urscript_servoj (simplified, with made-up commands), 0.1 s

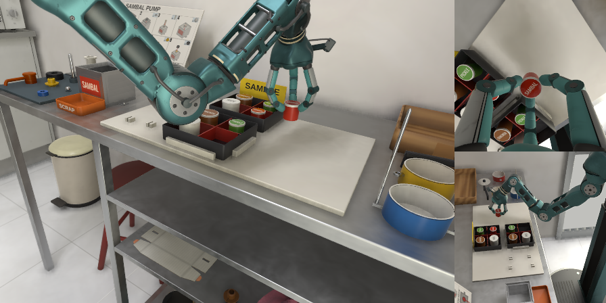R joints 31 35 101 27 -95 141, 548 -234 958, 14 -12 -98, -95 -29 -10, 34, tips 0 -24 152, 23 13 152, -22 13 152. Torso joints 642. Base. Camera -123 -452 1173, 77 44 -46, 52 -85 6
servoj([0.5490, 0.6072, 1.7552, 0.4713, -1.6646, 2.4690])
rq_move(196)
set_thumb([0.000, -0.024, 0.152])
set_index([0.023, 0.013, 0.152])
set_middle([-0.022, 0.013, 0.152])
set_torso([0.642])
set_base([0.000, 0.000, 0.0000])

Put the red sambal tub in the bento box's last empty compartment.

servoj([0.5241, 0.4641, 2.0622, 0.4290, -1.7989, 2.5880])
rq_move(222)
set_thumb([0.000, -0.017, 0.149])
set_index([0.013, 0.007, 0.148])
set_middle([-0.011, 0.007, 0.147])
set_base([0.000, 0.000, -0.0001])
